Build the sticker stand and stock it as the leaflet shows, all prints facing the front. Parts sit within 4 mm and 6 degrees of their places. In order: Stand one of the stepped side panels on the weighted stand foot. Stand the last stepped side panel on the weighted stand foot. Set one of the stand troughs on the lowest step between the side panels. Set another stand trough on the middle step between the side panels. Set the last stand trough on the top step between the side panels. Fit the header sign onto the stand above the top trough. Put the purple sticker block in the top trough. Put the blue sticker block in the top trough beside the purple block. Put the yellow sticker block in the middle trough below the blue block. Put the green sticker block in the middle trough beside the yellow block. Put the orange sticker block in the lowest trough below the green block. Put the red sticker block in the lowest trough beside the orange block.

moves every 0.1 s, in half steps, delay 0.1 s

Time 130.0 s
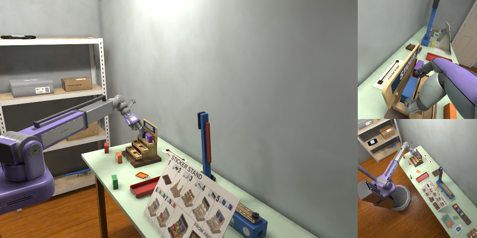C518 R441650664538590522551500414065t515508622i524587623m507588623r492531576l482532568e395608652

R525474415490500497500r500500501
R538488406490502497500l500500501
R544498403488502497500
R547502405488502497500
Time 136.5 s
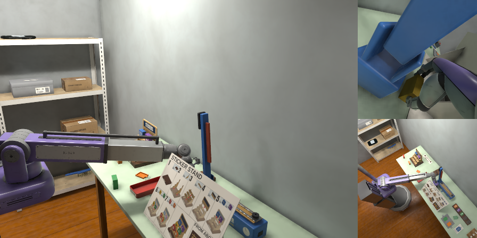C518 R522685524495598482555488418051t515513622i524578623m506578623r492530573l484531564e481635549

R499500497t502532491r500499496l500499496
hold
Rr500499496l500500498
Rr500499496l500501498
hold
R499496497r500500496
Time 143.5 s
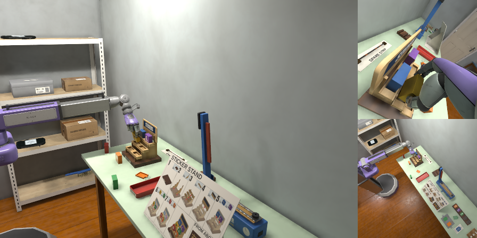C518 R434658661507600501548497412050t515513623i524578623m507578623r492528565l483531557e391610672

R501502498498500499500
R501506498497500498500
R500510500498500496500
R498510499
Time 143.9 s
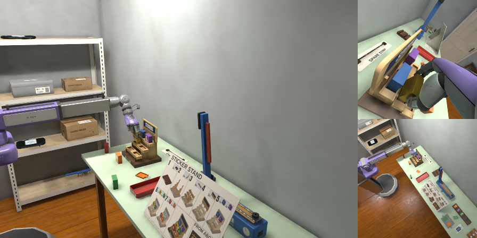C518 R434659661508600499548495412050t515513623i524578623m507578623r492528565l483531557e391612672

R497508498
R494504494499502502500
R494502494497502505500
R498502499493500512500
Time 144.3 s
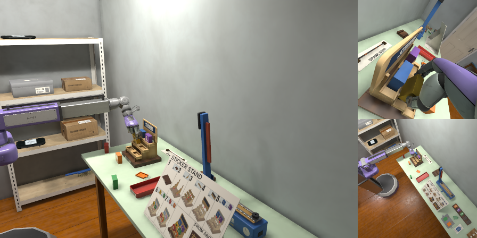C518 R434661661508600499548495412050t515513623i524578623m507578623r492528565l483531557e391613672

R505504503490500517500
R509506505490500517500
R508506502492500514500
R506506501495500509500
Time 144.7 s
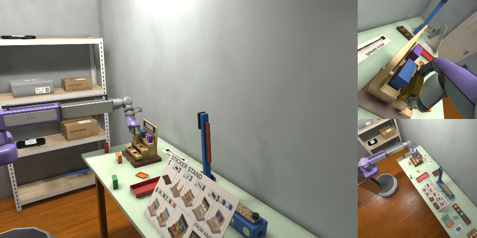C518 R434663661498600492548494412050t515513623i524578623m507578623r492528565l483531557e396614676

R503508502496500507500
R502506501
hold
hold
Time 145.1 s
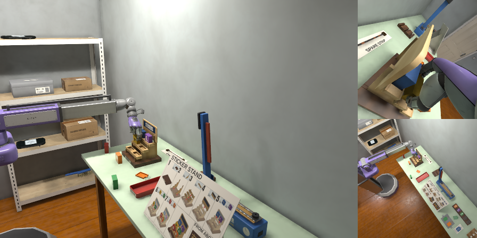C518 R435665662493599489548494413050t515513623i524578623m507578623r492528565l483531557e400616678

Rt503528493i499487499m499486497
R499496497t501512498i499495500m500494499r500500499
Rt500499500i500501500m500501500r501500500
R498496499r499500500
Rm500501500r499500500
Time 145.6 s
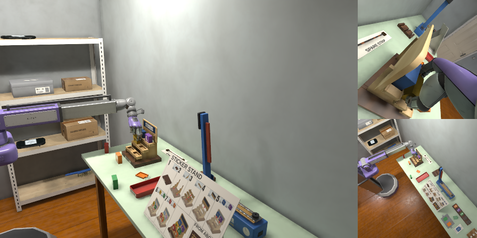C518 R435665662493599489548494413053t516512623i524579623m507579623r492528565l483531557e400616678

Rt500499500i500501500
Rt500498500i500502500m500502500
Rt500495499i500506500m500506500r500500502l500500502
Ri500507500m500507500r500502505l500499505
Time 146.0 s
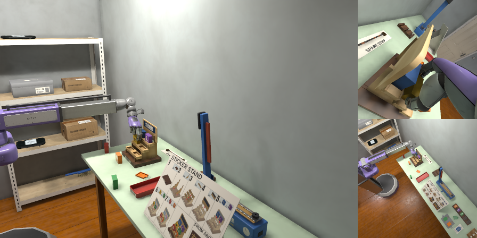C518 R435664662493599489548494413056t515510623i524581623m507581623r492528566l483531557e400616678

Rt500498499r500501505l500501509
R499496497l500501505
R500480500r500501503l500501503
R502462501t500499500i500502500m500503500r500501503l500501502
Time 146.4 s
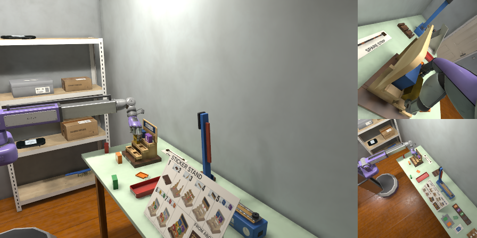C518 R435664662493599489548494413067t515506622i524588623m507587623r492529572l482531564e400616678

R499448497499500497500t500498500i500503500m500504500l500501503
R495442485498500492500r500501503
R483456462497500482500r500501503l500501502
R473476435498500473500l500501502
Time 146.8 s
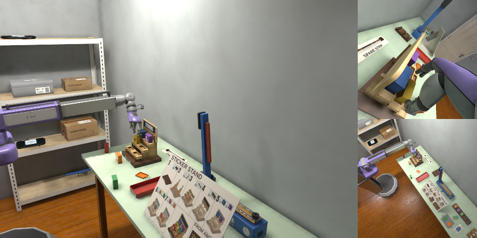C518 R435655661495599489548492413071t515505622i524591623m507591623r492531575l482532566e399608677

R465494414498502468500r499500502l500500504
R462504403499502467500
R463508399504502470500
R463508394506502474500
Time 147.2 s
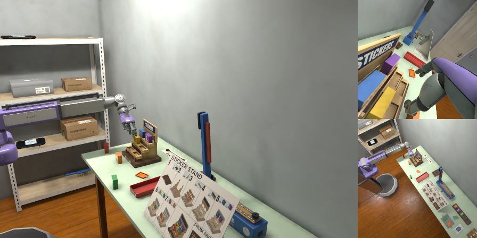C518 R429653642519597488544480412072t515504622i524591623m507591623r491531578l482532570e379611657

R465510395509502477500
R467514396511502481500
R468514394512502484500
R467516392513504487500
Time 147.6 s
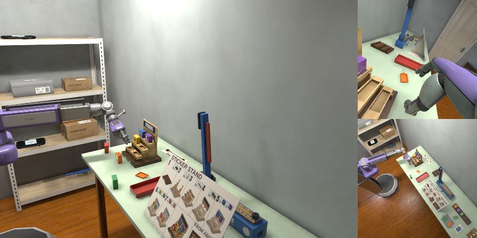C518 R422655620534594495540481410072t515504622i524591623m507591623r491531579l482532570e366616635

R469516393512504491500
R472518395514502492500
R472518395513502494500
R472520395512502496500
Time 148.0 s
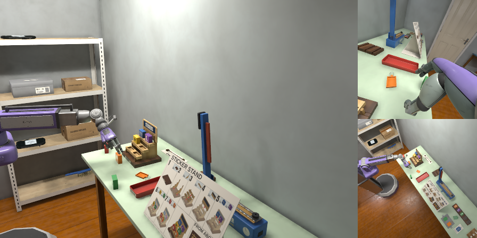C518 R417659600540592503537486408072t515504622i524591623m507591623r491531579l482532570e359618619

R473520393512502496500
R475522394514502497500
R478526401513502498500
R483530411510502499500
